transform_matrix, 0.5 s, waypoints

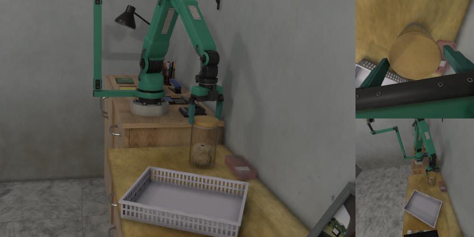R 382 134 920, -1 0 -100, -33 94 0, 110. Camera 1659 -310 1314, -93 25 -28, 24 97 6
matrix: -0.945 -0.327 -0.005 0.382 -0.327 0.945 -0.002 0.134 0.005 0.000 -1.000 0.920; gripper: 0.110

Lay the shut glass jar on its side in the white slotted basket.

matrix: -0.779 -0.327 -0.535 0.393 -0.269 0.945 -0.186 0.138 0.566 0.000 -0.824 0.888
